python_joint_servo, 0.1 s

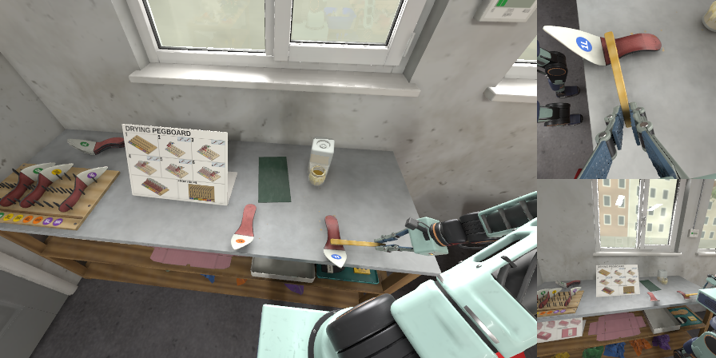R joints 62 51 13 112 28 36 8, 364 -213 47, 20 45 -87, 97 2 24, 13. Torso joints 410. Base. Head 6 49. Camera -2 143 764, 66 7 -75, 10 -99 0
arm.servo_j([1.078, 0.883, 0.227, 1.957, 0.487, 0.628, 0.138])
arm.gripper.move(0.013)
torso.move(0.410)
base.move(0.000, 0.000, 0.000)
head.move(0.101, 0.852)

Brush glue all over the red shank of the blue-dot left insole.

arm.servo_j([1.074, 0.883, 0.225, 1.955, 0.485, 0.631, 0.141])
arm.gripper.move(0.009)
head.move(0.098, 0.850)
